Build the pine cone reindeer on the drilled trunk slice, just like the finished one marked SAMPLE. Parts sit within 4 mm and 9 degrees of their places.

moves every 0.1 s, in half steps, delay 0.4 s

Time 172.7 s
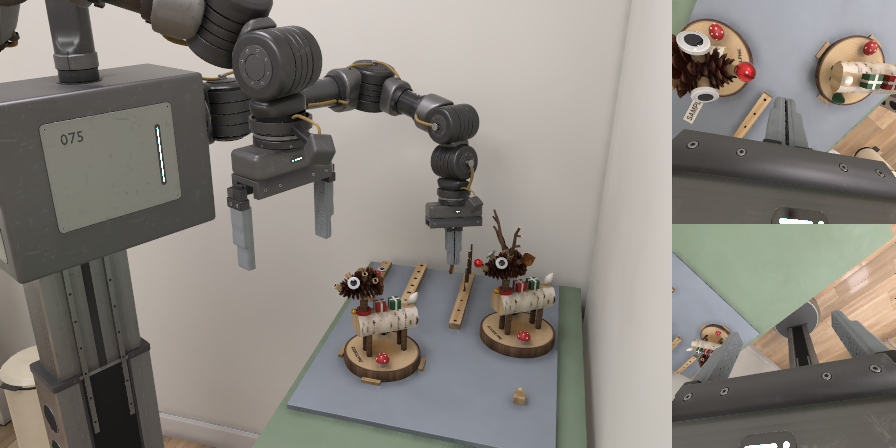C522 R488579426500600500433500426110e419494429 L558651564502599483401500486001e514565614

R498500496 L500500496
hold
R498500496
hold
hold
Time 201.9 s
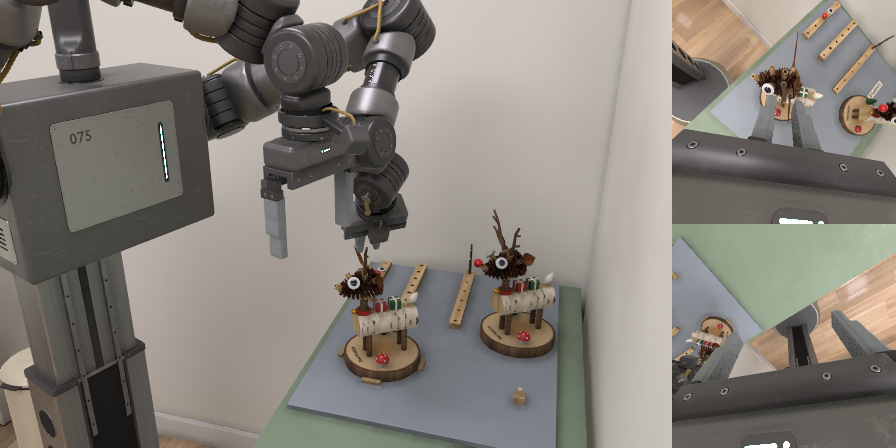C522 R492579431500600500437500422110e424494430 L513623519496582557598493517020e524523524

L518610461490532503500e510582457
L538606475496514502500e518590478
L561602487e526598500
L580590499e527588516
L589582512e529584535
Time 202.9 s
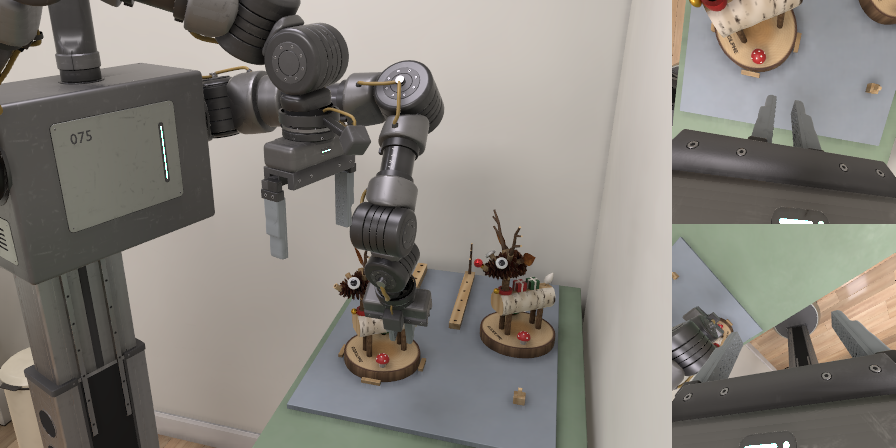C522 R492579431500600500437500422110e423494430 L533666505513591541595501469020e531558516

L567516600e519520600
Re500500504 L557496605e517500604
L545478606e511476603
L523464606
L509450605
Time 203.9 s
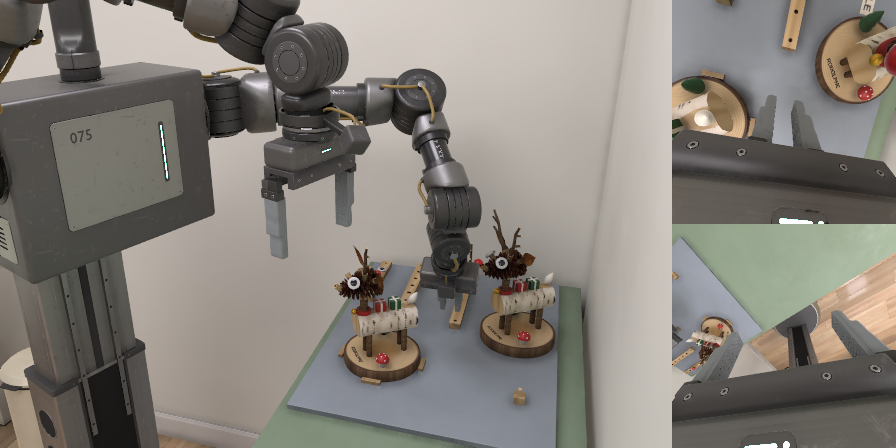C522 R492579431500600500437500422110e423494430 L557668551513591540595500469020e538562564

L512516617e455526604
L532510613e456522590
L549506609e459518573
L561500600e467516553
L566496598e477508536
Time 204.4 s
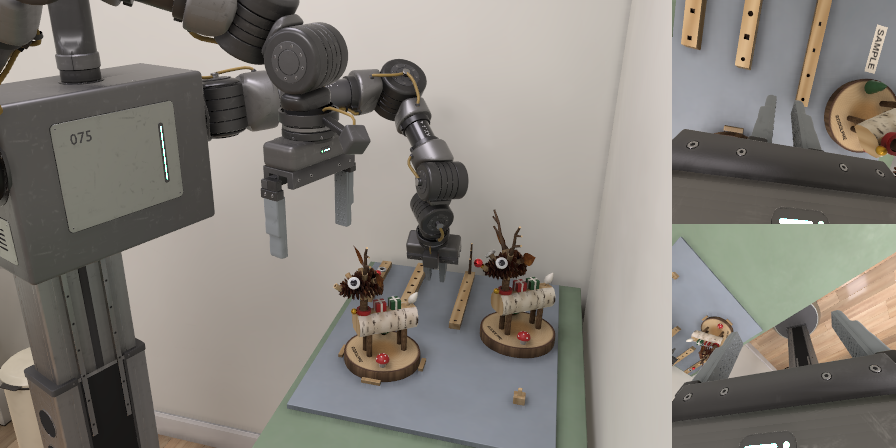C522 R492579431500600500437500422110e423494431 L555669580513591540595500469020e529565593

L568490598e482504526
L568484594e489504515
L566478598
L564480596
L560498594
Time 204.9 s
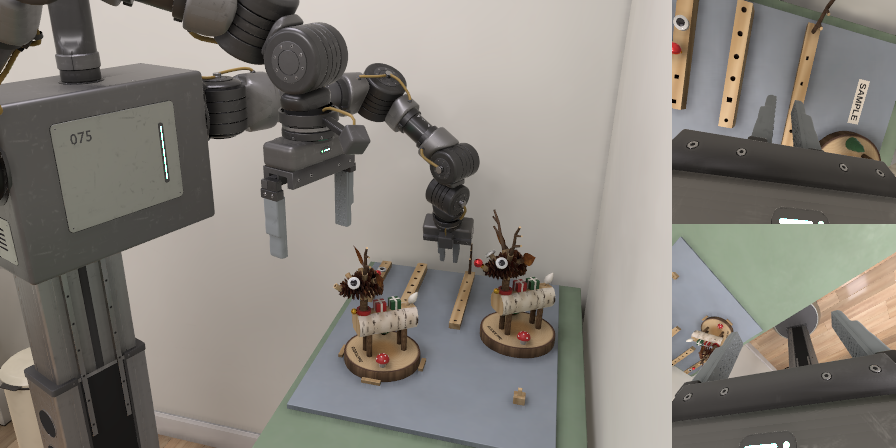C522 R492579431500600500437500422110e423494431 L569669606513591540595500469020e522568606

L553526583
L535562555
L518590522
L504596500
L501582494
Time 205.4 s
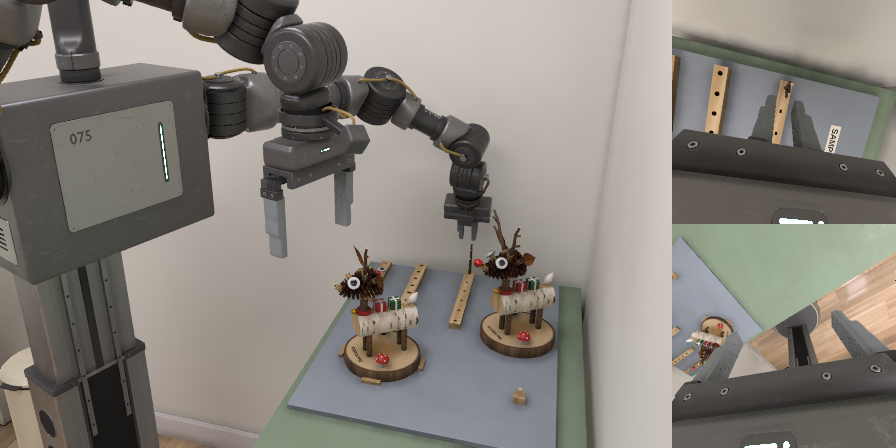C522 R492579431500600500437500422110e423494431 L584668631513591540595500469020e523572603

L498560496
L498540496
L500522498
hold
hold
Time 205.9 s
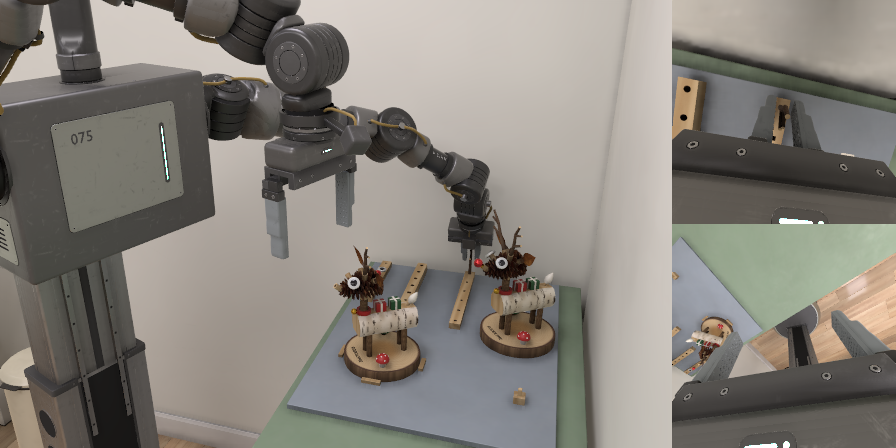C522 R493579431500600500437500422110e423494431 L586688634513591540595500469020e526592589

hold
hold
L498500500500500500495
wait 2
L500498498500500500495
L500498498500500500495
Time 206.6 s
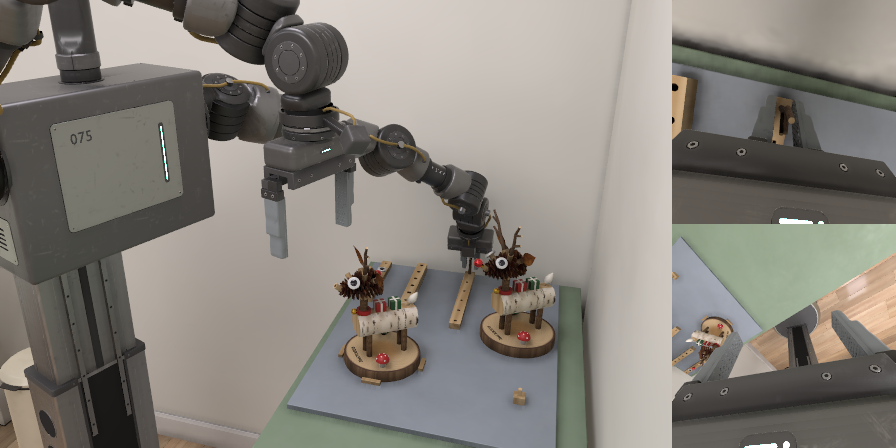C522 R492579431500600500437500422110e423494431 L586690634513591540595500469020e526596587

L500498500500500500496
L500500500500500500497
hold
L498500500500500500497
hold
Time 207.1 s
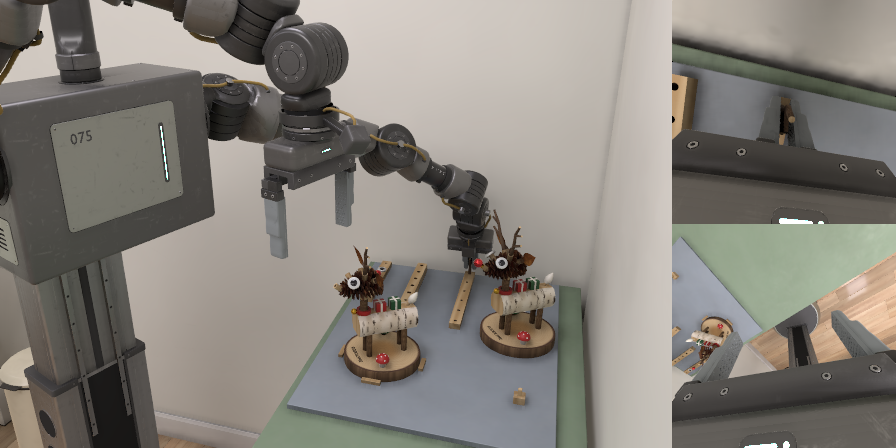C522 R492579431500600500437500422110e423494431 L586690634513591540595500469009e526596587

L500496500
L500480500
L500458498500502500500
L498430496498506502500
L495410490493516507500
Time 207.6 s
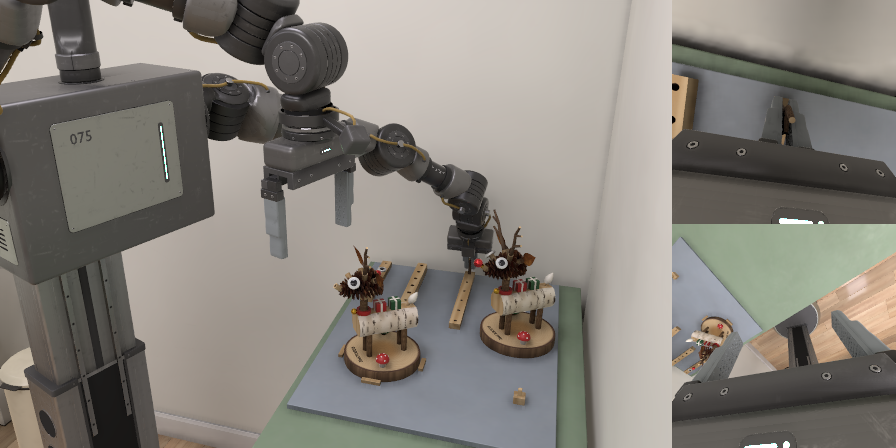C522 R492579431500600500437500422110e423494431 L586690634513591540595500469007e526596587

L490396477489530513500
L484396458486542517500
L476406436484552519500
L469420415482556520500
L465438400480558518500
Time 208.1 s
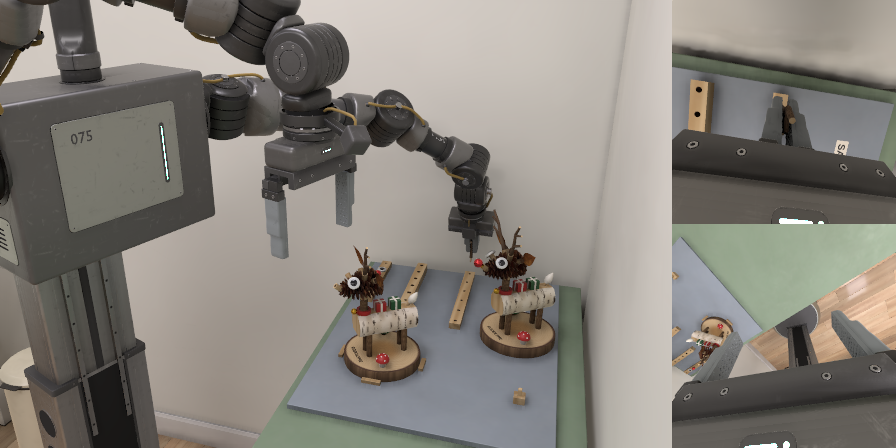C522 R492579431500600500437500422110e423494431 L586673632513593535591503458006e524576601

L462454390481560514500
L460464384479560512500
L458472382479560510500
L459478380479560508500
L456482382480560504500
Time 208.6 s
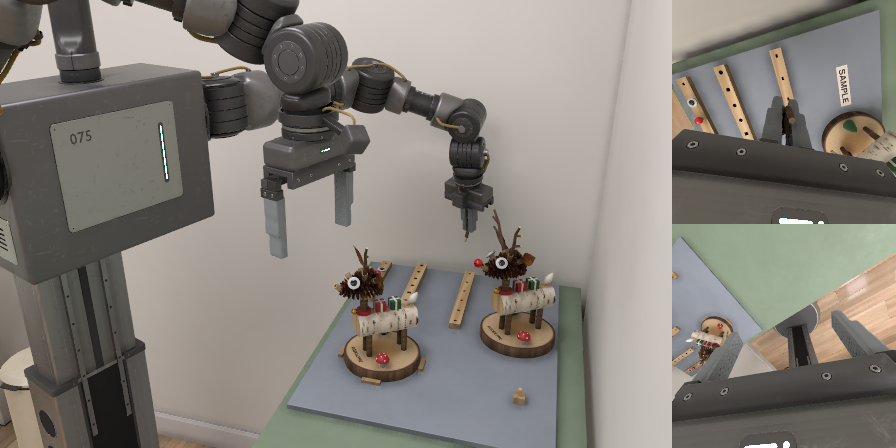C522 R492579431500600500437500422110e423494431 L578654611512598515561505421006e515564614

L457484378478560502500
L457488380478560498500
L457490380478560496500
L457490378476560494500
L457490376477560492500
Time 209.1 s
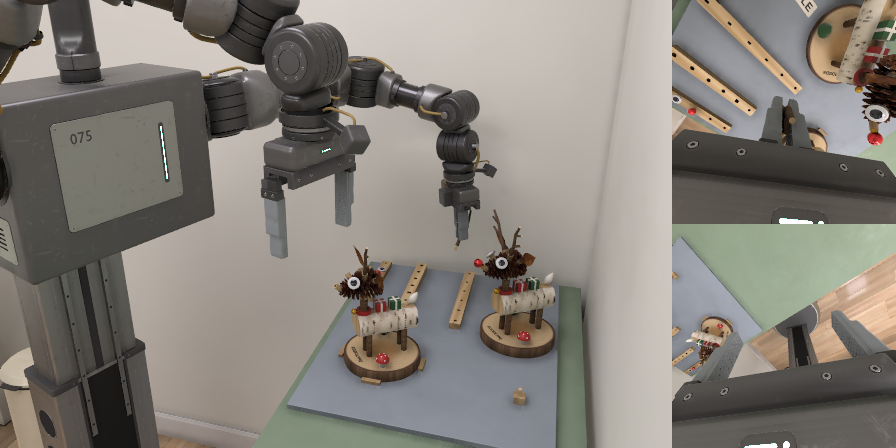C522 R492579431500600500437500422110e423494431 L568648581509599493513491401006e512564618

L455492377477558490500
L455492377477558486500
Re500500500 L455494377475556484500e518494480
L459494380478550482500
L460492386481542484500
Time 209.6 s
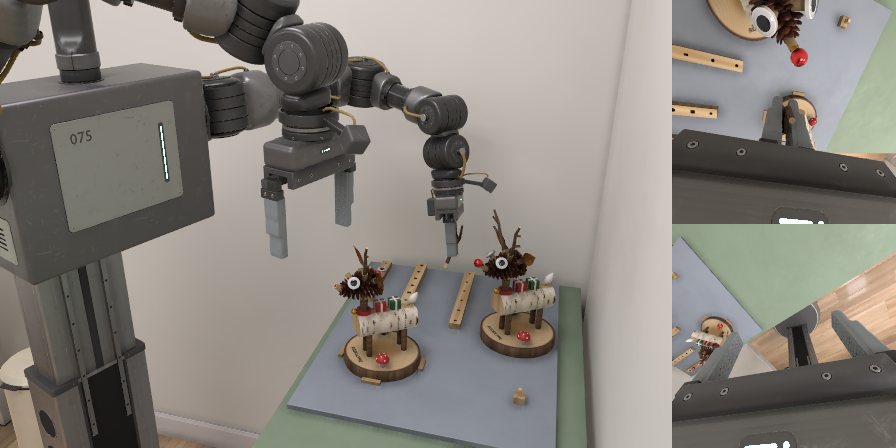C522 R492579431500600500437500422110e423494431 L558645551507595471462475411006e514564616

L464496404487528491500
L471498423492516495500
L481498448496506498500
L487498469
L495500488
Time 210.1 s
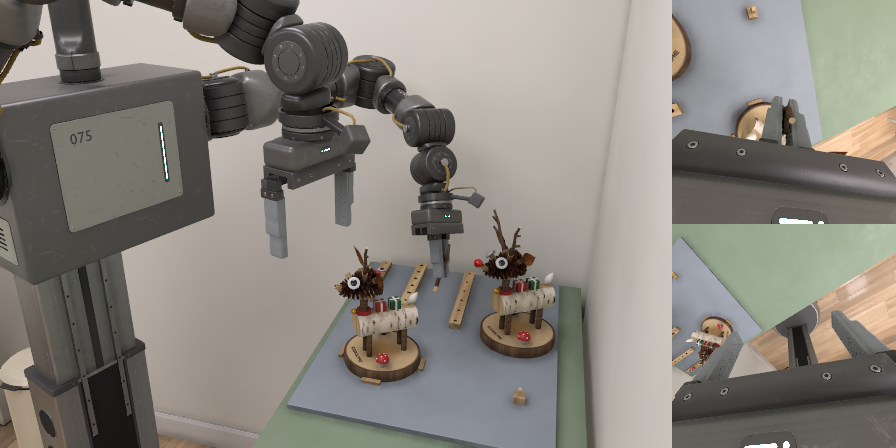C522 R492579431500600500437500422110e423494431 L547643523504589454428471437006e520563609

hold
hold
hold
hold
B497500506
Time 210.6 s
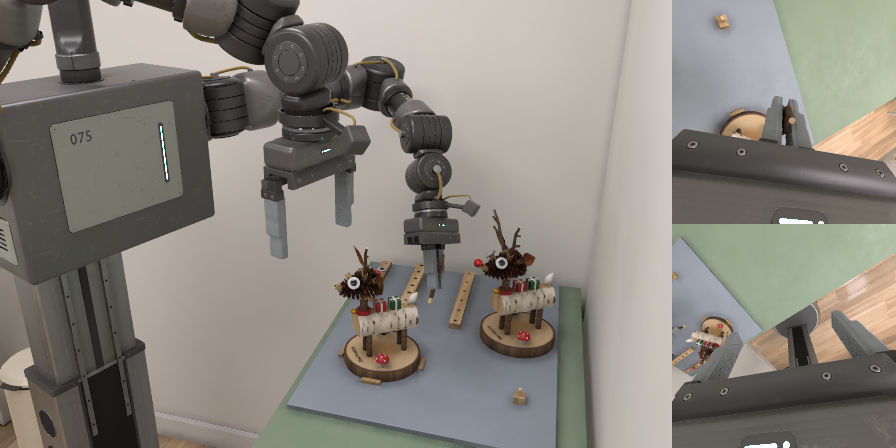C522 R492579431500600500437500422110e423494431 L545643516504588452426471440006e523563605

B489500518
L498498504 B478499536
R495496512 B468499552
L491496515 B460498564
B456497570
R494496503 B454497575
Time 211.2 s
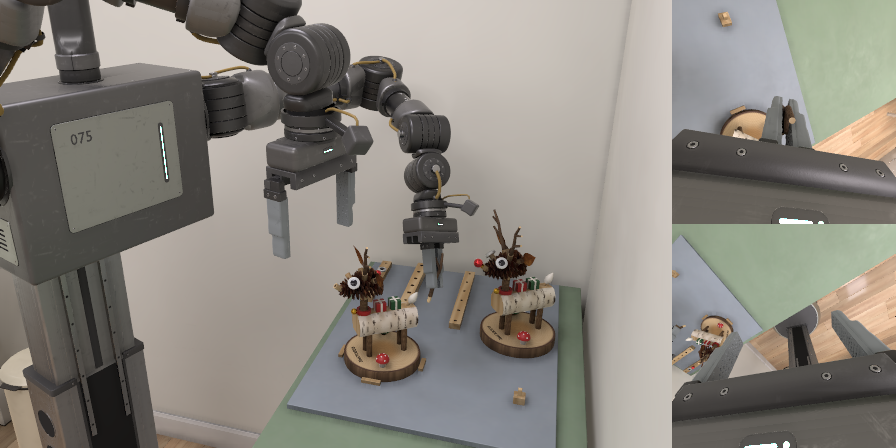C522 R494580434500600501440500420110e424494435 L543644521505588453428471438006e515563613

B457497570
B460498564
B467498553
R503502494 B476499537
B486499522
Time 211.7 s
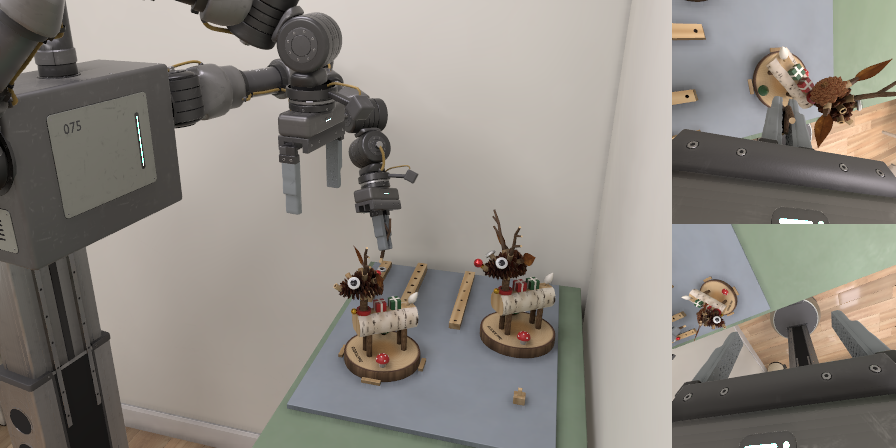C522 R490579475500600500460500408110e423494458 L518643571517588455444470422006e468563653

R507504495 L507502495
R509504489 L509502491
hold
hold
hold
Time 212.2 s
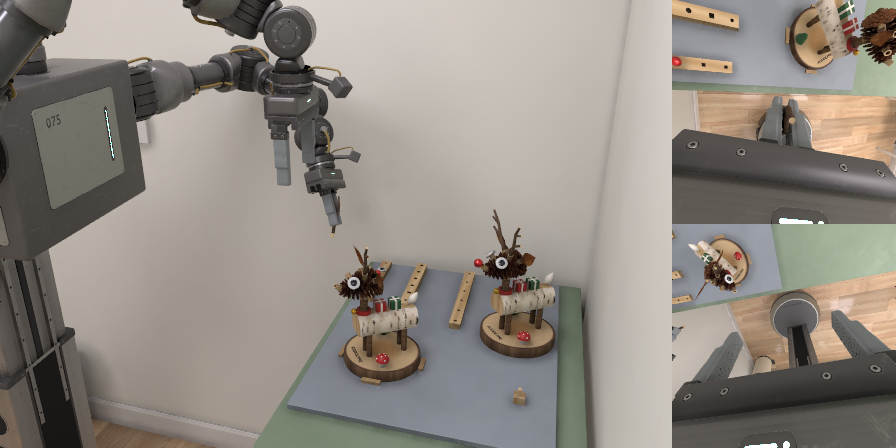C522 R483578497500600499474500403110e421494468 L496643596523587457456470415006e441563668

hold
hold
hold
hold
hold
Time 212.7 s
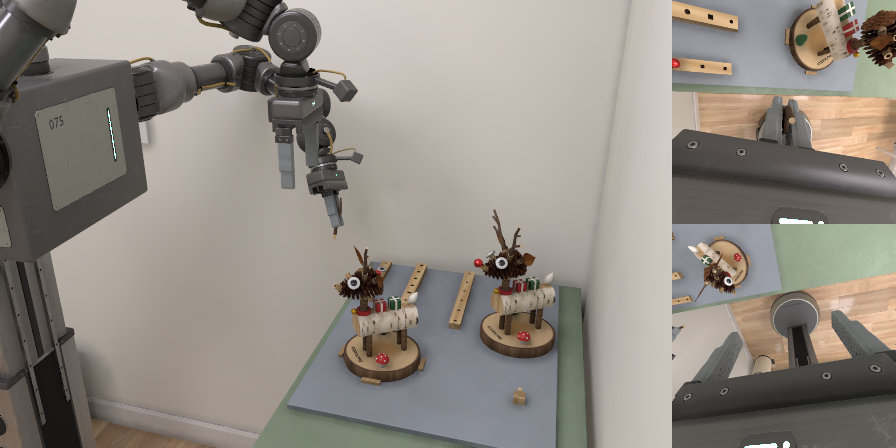C522 R484579495500600500474500403110e421494468 L498643594523588458456471415006e442563667

L500492478498506496500
L500482456497512492500
L502470428494528481500
L506464408493540471500
L507462396491548463500
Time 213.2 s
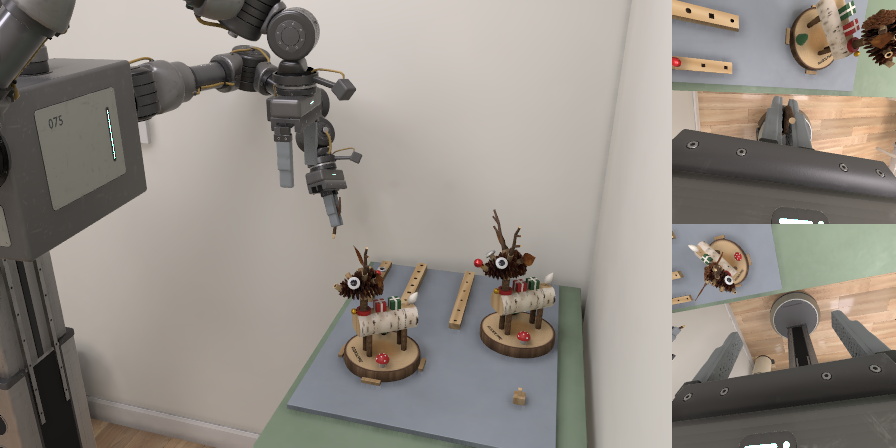C522 R484579495500600500474500403110e421494468 L498643594523588458456471415006e443563667

L508462392491548461500
L508462392490548457500e537502469
L507466394490544457500e541502466
L509476398492542457500
L513490405494536459500
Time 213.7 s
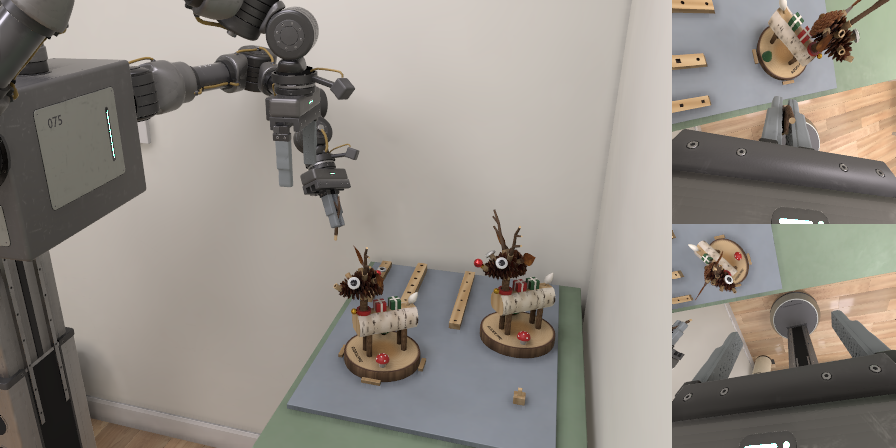C522 R484579496500600500474500403110e421494468 L499635574527579445427479434006e450563661

L515510427495526469500
L513528449496514482500
L510530475
L505522488
L502512496500500498500
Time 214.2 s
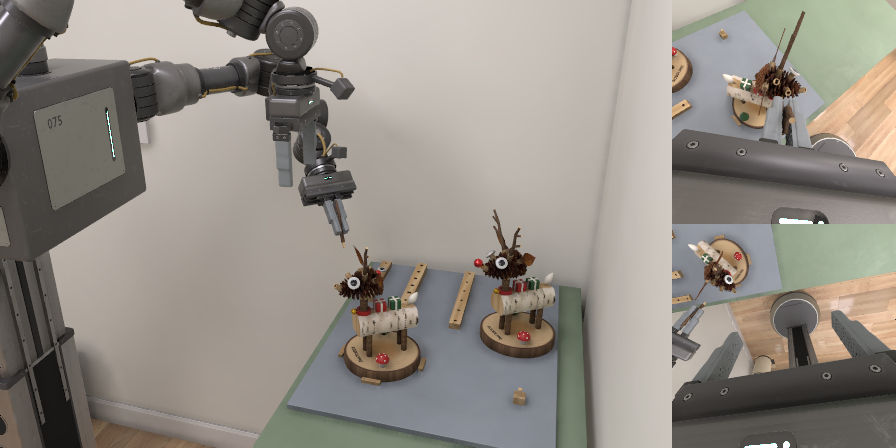C522 R484579496500600500474500403110e421494468 L502630548530565430406507466006e460566652

hold
L500500500500500500500
L500498500
hold
hold
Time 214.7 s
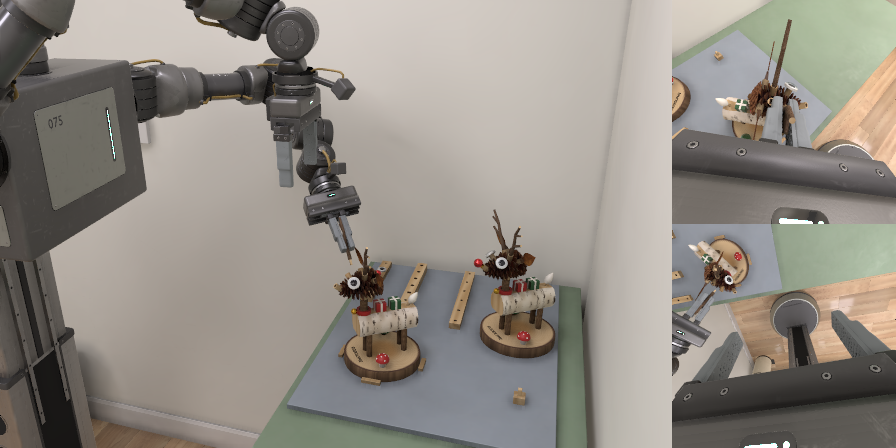C522 R484579496500600500474500403110e421494468 L504635543531563428406512470006e463570648

hold
L502500500
L506498499
L510498499
L512498499
L512498499
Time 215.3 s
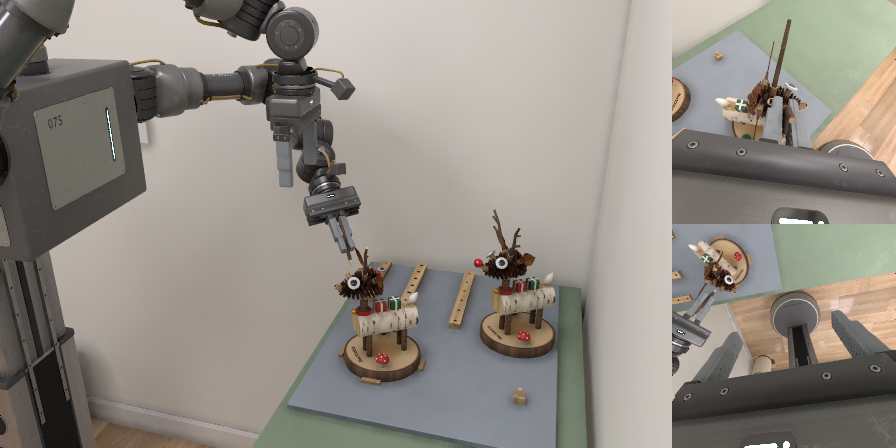C522 R484579496500600500474500403110e421494468 L504635543531563428406512469006e463570648

L512498499
L512500499
L510504499
L504508496
L502510496
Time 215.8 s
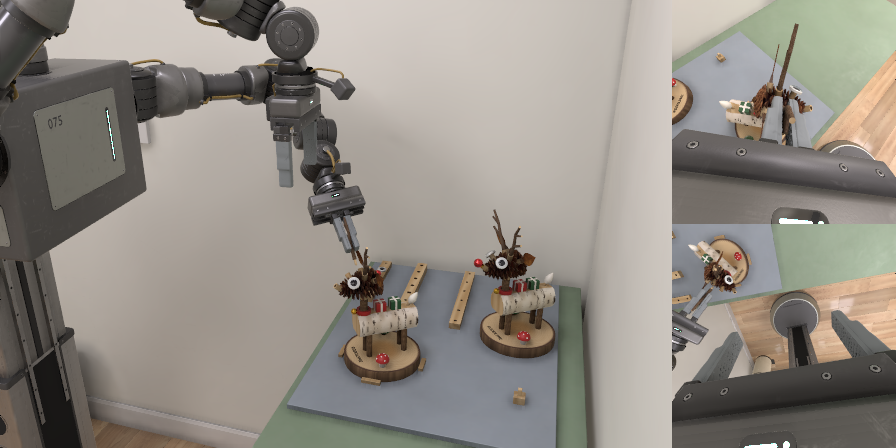C522 R484579496500600500474500403110e421494468 L507635543531563428405512470006e464569647

L503510494
L503510494
L501510494
L502510496
L502510496
